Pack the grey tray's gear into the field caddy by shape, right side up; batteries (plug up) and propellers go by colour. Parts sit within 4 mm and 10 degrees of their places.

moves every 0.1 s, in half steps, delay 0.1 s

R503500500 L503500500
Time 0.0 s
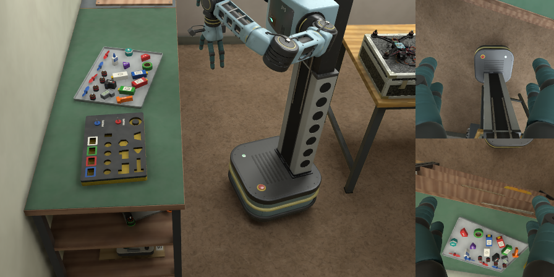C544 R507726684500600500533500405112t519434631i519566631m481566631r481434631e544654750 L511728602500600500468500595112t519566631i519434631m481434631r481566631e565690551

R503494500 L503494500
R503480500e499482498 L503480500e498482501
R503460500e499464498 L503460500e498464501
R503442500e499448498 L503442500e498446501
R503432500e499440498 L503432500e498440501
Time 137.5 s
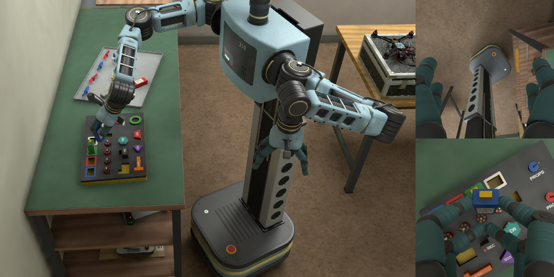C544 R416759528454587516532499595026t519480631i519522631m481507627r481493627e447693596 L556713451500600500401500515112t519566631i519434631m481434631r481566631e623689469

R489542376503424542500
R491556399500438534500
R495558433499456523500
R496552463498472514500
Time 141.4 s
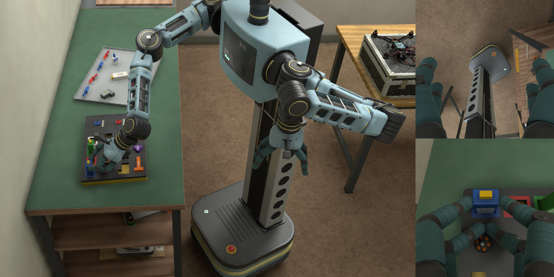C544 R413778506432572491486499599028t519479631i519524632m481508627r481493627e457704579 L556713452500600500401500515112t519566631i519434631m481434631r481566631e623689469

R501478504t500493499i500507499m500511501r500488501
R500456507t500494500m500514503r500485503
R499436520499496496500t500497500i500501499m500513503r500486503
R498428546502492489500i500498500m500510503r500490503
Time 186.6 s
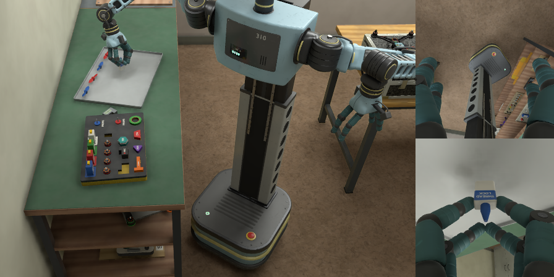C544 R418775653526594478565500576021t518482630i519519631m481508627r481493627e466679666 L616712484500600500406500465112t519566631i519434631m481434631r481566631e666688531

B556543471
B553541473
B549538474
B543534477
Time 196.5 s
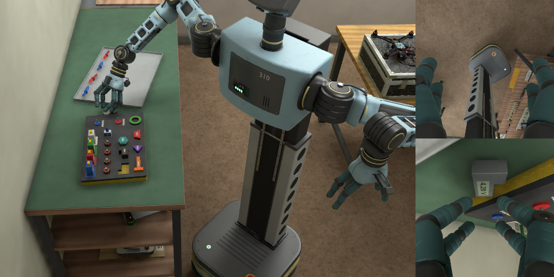C544 R407780585464577447582500443028t518478631i519522631m481522631r481478631e484688629 L601712425500600500402500480112t519566631i519434631m481434631r481566631e659688464

R500528500
R500518500
hold
hold
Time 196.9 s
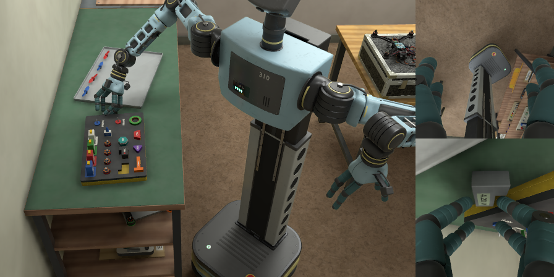C544 R407784585464577447582500443028t518478631i519522631m481522631r481478631e482691628 L601712425500600500402500480112t519566631i519434631m481434631r481566631e659688464

hold
hold
R500502500t500511499i500489500m500489500r500511500
R500504500t500503499i500496499m500497499r500503499
Rt500507498i500490497m500491498r500509498
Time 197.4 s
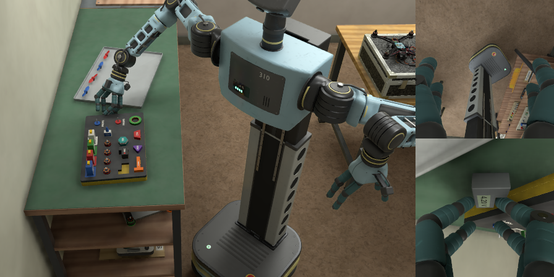C544 R407785585464577447582500443021t518482631i519519631m481518631r481482631e482691628 L601712425500600500402500480112t519566631i519434631m481434631r481566631e659688464

R500500500t500509496i500485494m500489495r500511495
R500482500t500510496i500484494m500487495r500512495
R500462497500498500500t500511496i500484494m500490496r500510496
R505438489500484500500
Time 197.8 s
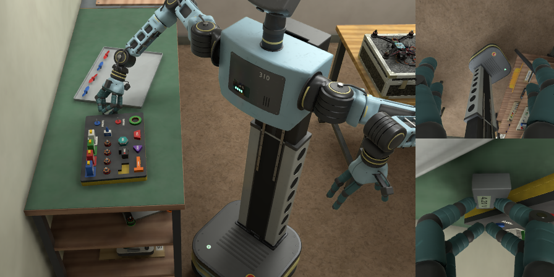C544 R407784585464577447582500443019t518483630i519518631m481507627r481493626e482691628 L601712425500600500402500480112t519566631i519434631m481434631r481566631e659688464

R508424477498464501500i500483494m500497499r500503499
R512424462498442501500
R514434451498422501500e479502495
R517448444500412500500
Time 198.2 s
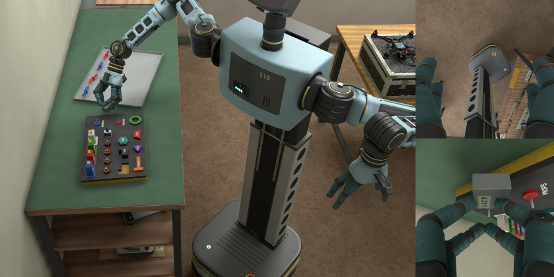C544 R409773582474577441591500459019t518483630i519518631m481507627r481494626e483686629 L601712425500600500402500480112t519566631i519434631m481434631r481566631e659688464

R518460441500406500500
R516468440500404500500
R518474439500404500500
R517480437500404500500
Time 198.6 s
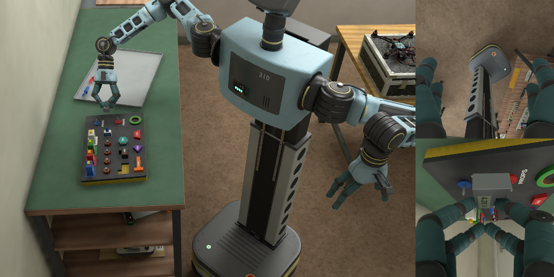C544 R412767573504577436600500506019t518483630i519518631m481507627r481494626e476688626 L601712425500600500402500480112t519566631i519434631m481434631r481566631e659688464

R517484437500404500500
R517488434499404498500
R517490434499404498500
R519492433499404498500
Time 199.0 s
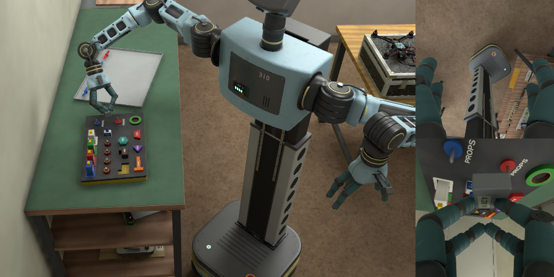C544 R415765564534577446585500553019t518483630i519518631m481507627r481494626e463689618 L601712425500600500402500480112t519566631i519434631m481434631r481566631e659688464

R519494433500404500500
R519496433500404500500
R519498433500404500500
R519498433500404500500
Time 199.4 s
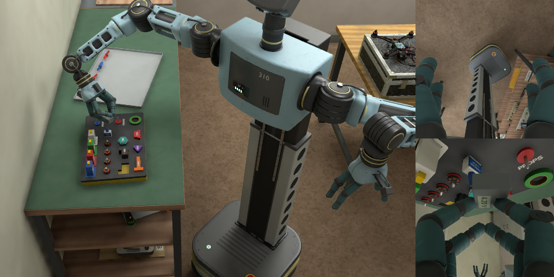C544 R418764554556577469549500587019t518483630i519518631m481507627r481494626e450690606 L601712425500600500402500480112t519566631i519434631m481434631r481566631e659688464

R521500432500404500500e441504398
R521498432500404500500
R522498433500404500500
R522496433501404502500
